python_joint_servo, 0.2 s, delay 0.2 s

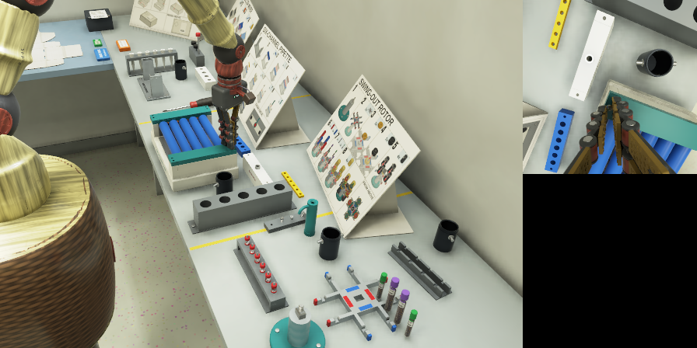R joints -29 33 33 78 0 37 -85, 580 307 124, 0 0 -100, -91 -42 0, 8. Torso joints 338. Base. Camera 205 -851 886, 31 75 -59, 93 -36 3
arm.servo_j([-0.510, 0.575, 0.569, 1.356, -0.006, 0.638, -1.488])
arm.gripper.move(0.008)
torso.move(0.338)
base.move(0.000, 0.000, 0.000)

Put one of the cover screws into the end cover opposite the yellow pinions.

arm.servo_j([-0.503, 0.582, 0.565, 1.344, -0.003, 0.641, -0.504])
arm.gripper.move(0.006)
